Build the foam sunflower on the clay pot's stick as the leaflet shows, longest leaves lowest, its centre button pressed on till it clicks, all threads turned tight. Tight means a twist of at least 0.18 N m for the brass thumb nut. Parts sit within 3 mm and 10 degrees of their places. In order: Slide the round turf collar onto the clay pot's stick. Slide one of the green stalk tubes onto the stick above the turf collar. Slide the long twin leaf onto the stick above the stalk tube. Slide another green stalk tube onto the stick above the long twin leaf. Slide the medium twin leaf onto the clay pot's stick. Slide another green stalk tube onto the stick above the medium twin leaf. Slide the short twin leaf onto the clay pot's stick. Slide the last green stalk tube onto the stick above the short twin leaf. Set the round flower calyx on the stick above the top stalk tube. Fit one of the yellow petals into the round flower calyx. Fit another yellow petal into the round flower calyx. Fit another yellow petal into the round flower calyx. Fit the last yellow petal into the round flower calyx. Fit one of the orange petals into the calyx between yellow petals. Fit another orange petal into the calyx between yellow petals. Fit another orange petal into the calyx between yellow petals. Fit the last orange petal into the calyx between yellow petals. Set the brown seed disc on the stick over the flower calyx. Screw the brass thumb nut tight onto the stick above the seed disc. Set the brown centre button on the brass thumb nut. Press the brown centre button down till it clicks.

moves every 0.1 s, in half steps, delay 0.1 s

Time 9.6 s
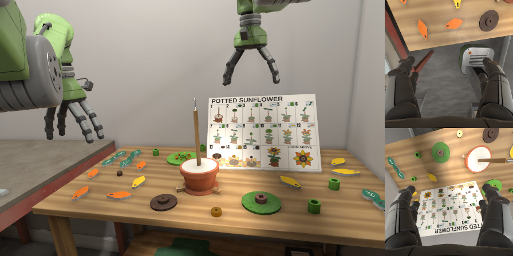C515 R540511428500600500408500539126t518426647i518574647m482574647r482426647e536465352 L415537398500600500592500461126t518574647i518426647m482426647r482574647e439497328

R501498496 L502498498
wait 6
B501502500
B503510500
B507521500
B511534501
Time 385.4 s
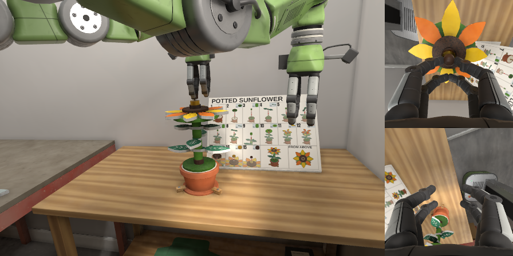C515 R557529378500600500452500412049t518467647i518532647m482532646r482468647e501483327 L502520429500600500522500598015t518515645i518485645m482495641r482505641e439471386

hold
L497504499
L497508499
L497512499
L497512499
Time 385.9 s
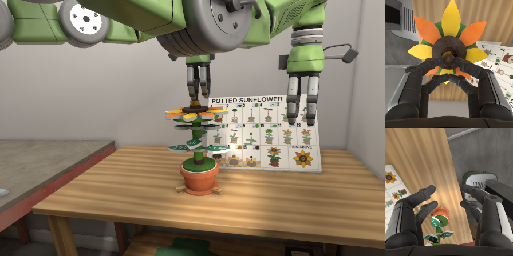C515 R557529378500600500452500412049t518467647i518532647m482532646r482468647e501483327 L502521429500600500522500598015t519515645i518484645m482495641r482505641e439472386

hold
Li500543473r500470479
L497510499
hold
hold
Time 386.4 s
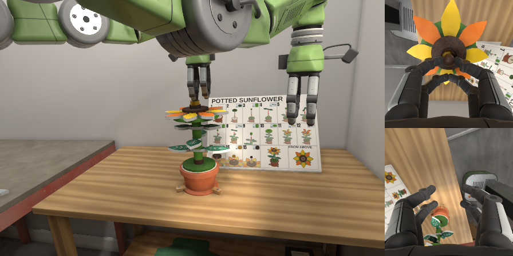C515 R557529377500600500452500412049t518467647i518532647m482532646r482468647e501483327 L502521429500600501522500598014t519515645i518484645m482495641r482505641e439472386

L496506498
L496502498
L497496499
L496494498
L496494498
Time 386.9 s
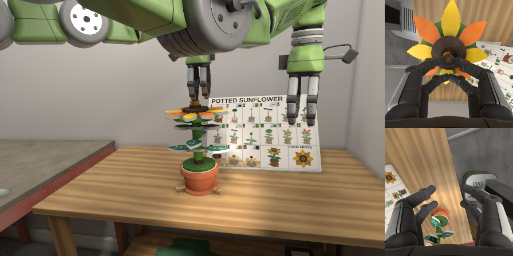C515 R557530378500600500452500412049t518467647i518532647m482532646r482468647e501483327 L502521429500600500522500598014t519515645i518484645m482495641r482505641e439472386

hold
hold
hold
Lt500477488i500535481m500524485r500477485
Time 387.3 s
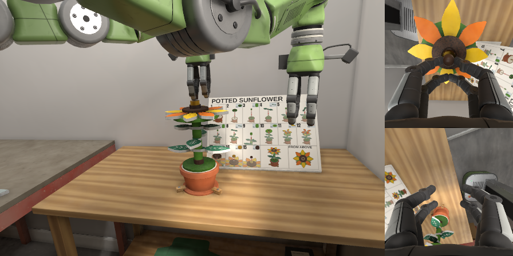C515 R557529378500600500452500412049t518467647i518532647m482532646r482468647e501483327 L502520429500600500522500598014t519515645i518484646m482495641r482505641e439471386

Lt500492497i500513496m500509496r500491496
Lt500501500i500500501m500500501r500500501
Lt500501500i500499500m500499500r500501500
Lt500501499i500499499m500499499r500501499
